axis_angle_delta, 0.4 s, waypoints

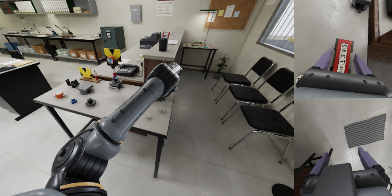R 461 46 707, 0 1 -100, -59 -81 -1, 94. L 390 770 953, -51 31 -80, 51 86 1, 70. Base. Head 77 37. Camera 179 85 1393, 18 78 -61, 97 -22 0

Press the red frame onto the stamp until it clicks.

right position: 0.0 0.0 0.0
left position: -0.4 -0.6 3.0; rotation: -0.01 -0.02 -1.00 3.0
base: 0.0 0.0 0.0
